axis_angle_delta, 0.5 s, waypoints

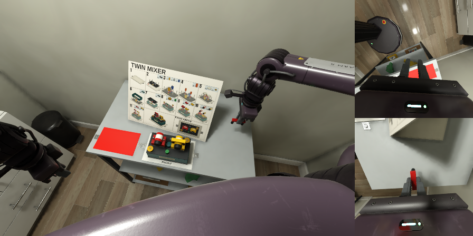R 404 -377 125, 0 0 -100, 91 -42 0, 13. L 341 299 192, 0 0 -100, 81 59 0, 21. Base. Head -15 56. Camera 123 -19 688, 53 -14 -83, -26 -97 0

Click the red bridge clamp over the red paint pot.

right position: -4.7 18.0 5.0; rotation: 0.38 0.23 -0.90 1.4; gripper: 0.0
left position: 0.0 0.1 0.0
base: 0.0 0.0 0.0
